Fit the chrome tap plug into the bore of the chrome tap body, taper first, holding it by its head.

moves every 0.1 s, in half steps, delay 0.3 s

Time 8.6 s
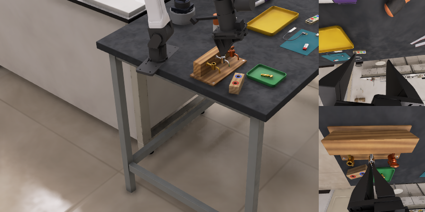C536 R535730628514599495552497585005 L615714751539584463583485554075

hold
R477536508506498511500
R495512505500498502500
R510490498497498493500
R523474493495498485500
R527470491
R527468491493498485500
hold
R525470491493498485500
hold
R524470489
R522472490495500487527
R513484495497500493500
R500496500500500500500
R491494506
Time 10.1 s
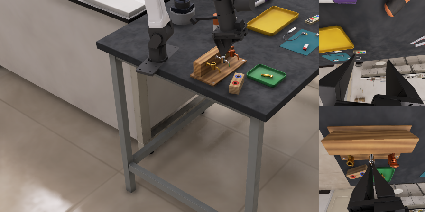C536 R535730628515599495552496585005 L615714751539584463583485554075

R485478509503500504500
R474450513
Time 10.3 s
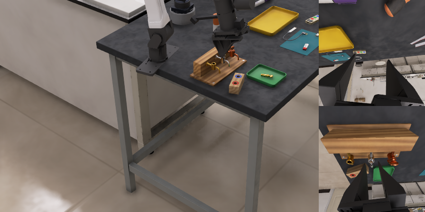C536 R536729627517598494552496585032 L615714751539584463583485554075

R465422519
R461398520
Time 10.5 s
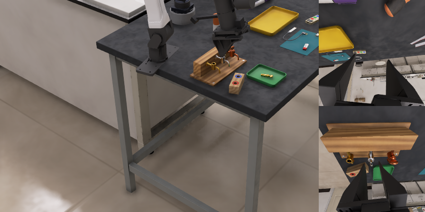C536 R536729627517598494552496585032 L615714751539584463583485554075

R459390518
R457406521
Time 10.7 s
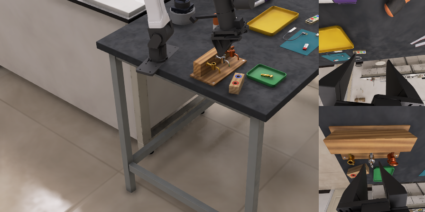C536 R534727628514599495552496585032 L615714751539584463583485554075

R457432521
R463456519
